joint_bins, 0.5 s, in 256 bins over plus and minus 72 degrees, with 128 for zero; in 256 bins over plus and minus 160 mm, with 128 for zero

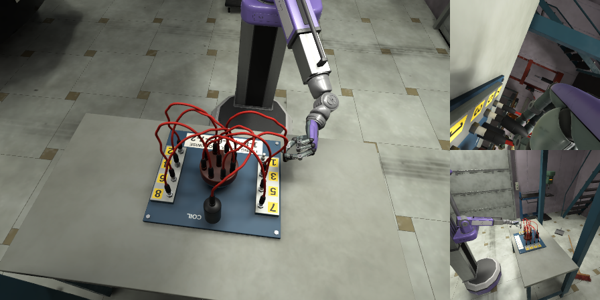R joints -22 68 137 -95 -48 34, 765 93 106, 41 -86 -30, 91 41 8, 9, tips 14 35 122, 23 60 122, 5 57 122, -8 28 64, -17 31 56. Torso joints 715. Base. Camera 1277 -67 823, -57 -5 -82, -12 99 2

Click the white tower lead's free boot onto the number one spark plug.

137 122 101 101 136 134 0 128 129 128 128 127 128 128 127 127 128 128 128 128 128 128 128 128 128 128
